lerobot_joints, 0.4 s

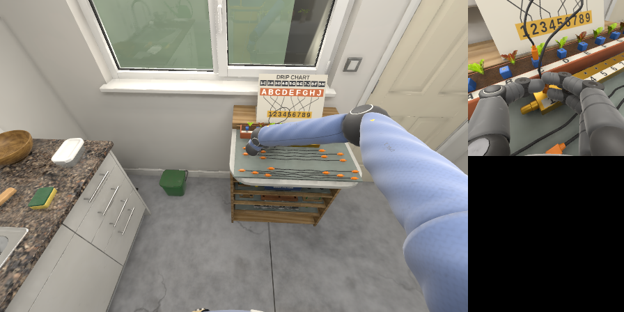R joints 76 17 -119 68 -35 -65 -105, 1062 -190 904, 81 -41 -41, -49 -86 -11, 0, tips 0 -14 160, 15 2 160, -15 13 160. Torso joints 897. Base. Camera 139 -3 1713, 68 2 -73, 2 -100 0
{"j1.pos": 76.1, "j2.pos": 17.2, "j3.pos": -118.8, "j4.pos": 68.4, "j5.pos": -34.9, "j6.pos": -65.5, "j7.pos": -104.6, "grip.pos": 0, "thumb_x.pos": 0.0, "thumb_y.pos": -13.8, "thumb_z.pos": 160.1, "index_x.pos": 15.2, "index_y.pos": 1.8, "index_z.pos": 159.7, "middle_x.pos": -15.2, "middle_y.pos": 12.7, "middle_z.pos": 160.3, "t1.pos": 897.2, "forward.pos": 0.0, "left.pos": 0.0, "turn_left.pos": 0.0}

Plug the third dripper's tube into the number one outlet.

{"j1.pos": 76.1, "j2.pos": 17.3, "j3.pos": -118.8, "j4.pos": 68.5, "j5.pos": -34.9, "j6.pos": -65.6, "j7.pos": -104.6, "grip.pos": 5, "thumb_x.pos": 0.0, "thumb_y.pos": -18.3, "thumb_z.pos": 157.6, "index_x.pos": 15.2, "index_y.pos": 17.0, "index_z.pos": 159.2, "middle_x.pos": -15.2, "middle_y.pos": 17.7, "middle_z.pos": 159.3, "t1.pos": 897.4, "forward.pos": -0.1, "left.pos": 0.0, "turn_left.pos": 0.0}
